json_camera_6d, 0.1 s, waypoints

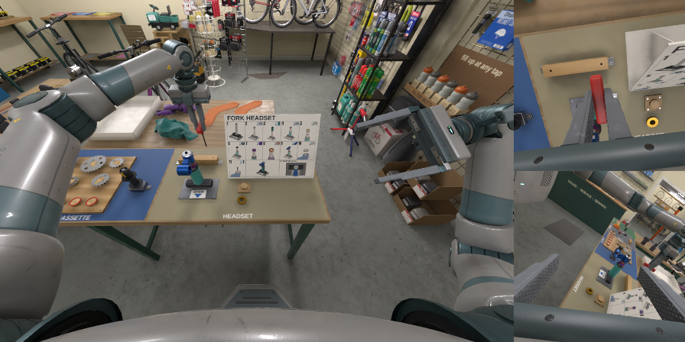R 273 -45 411, -96 24 15, -19 -94 26, 128. L -234 -182 713, 0 63 77, 100 -2 2, 17. Base. Head 0 50. Camera 676, 0 -64 -77
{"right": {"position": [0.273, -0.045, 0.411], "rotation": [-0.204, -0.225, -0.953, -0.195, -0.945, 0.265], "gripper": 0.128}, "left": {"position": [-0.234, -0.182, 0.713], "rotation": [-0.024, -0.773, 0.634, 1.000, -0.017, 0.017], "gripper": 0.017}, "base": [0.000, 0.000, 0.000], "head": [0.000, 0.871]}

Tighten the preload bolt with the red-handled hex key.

{"right": {"position": [0.272, -0.045, 0.411], "rotation": [-0.205, -0.224, -0.953, -0.195, -0.945, 0.264], "gripper": 0.128}, "left": {"position": [-0.246, -0.183, 0.650], "rotation": [-0.015, -0.767, 0.641, 1.000, -0.011, 0.010], "gripper": 0.000}, "base": [0.000, 0.000, -0.001], "head": [0.012, 0.864]}
